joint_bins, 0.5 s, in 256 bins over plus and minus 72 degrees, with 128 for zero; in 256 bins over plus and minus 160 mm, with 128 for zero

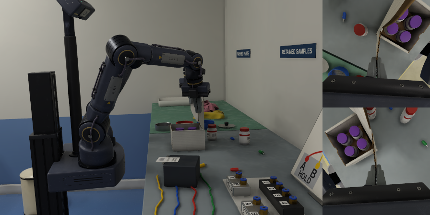R joints 12 21 31 87 -19 67 -37, 502 -149 198, 17 27 -95, 84 -54 0, 2. L joints -5 36 23 67 -29 86 -45, 540 117 199, 2 -7 -100, -96 -29 0, 2. Torso joints 465. Base. Camera 142 -1490 429, 14 98 -15, 99 -15 -4

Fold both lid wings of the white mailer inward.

115 120 121 140 121 119 174 0 122 121 122 139 131 122 166 0 128 128 128 128
